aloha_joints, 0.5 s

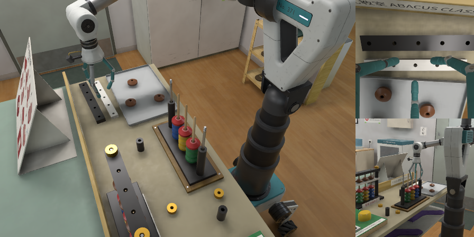R joints 81 68 -94 79 -92 75 -53, 531 -453 62, 0 0 -100, -44 -90 0, 63, tips 0 -42 199, 37 22 200, -25 15 200. Torso joints 363. Base. Camera 607 465 765, -30 -63 -71, -91 42 0
[1.414, 1.195, -1.643, 1.385, -1.598, 1.311, -0.921, 0.36, 0.000, -0.042, 0.199, 0.037, 0.022, 0.200, -0.025, 0.015, 0.200, 0.363, 0.000, 0.000, 0.000]

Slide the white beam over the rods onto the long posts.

[1.331, 1.161, -1.655, 1.329, -1.601, 1.217, -0.948, 0.37, 0.000, -0.042, 0.199, 0.037, 0.022, 0.200, -0.025, 0.015, 0.200, 0.363, 0.000, 0.000, 0.000]
